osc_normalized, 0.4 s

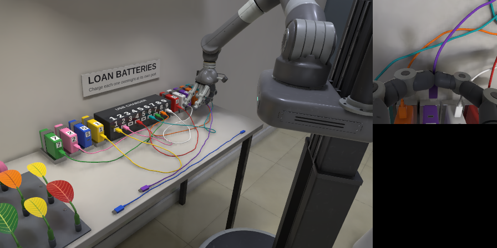R 370 -438 69, -2 9 -100, 46 88 7, 0, tips 0 -12 158, 30 122 159, 0 8 161, -30 123 159. Base. Camera 223 848 608, 16 -88 -46, -97 -22 8

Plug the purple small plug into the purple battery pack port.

[0.165, -0.084, -0.111, 0.005, 0.000, 0.011, 1.00, 0.000, 0.000, 0.000, 0.000, 0.000, 0.000, 0.000, 0.000, 0.000, 0.000, 0.000, 0.000, 0.000, 0.000, 0.000]
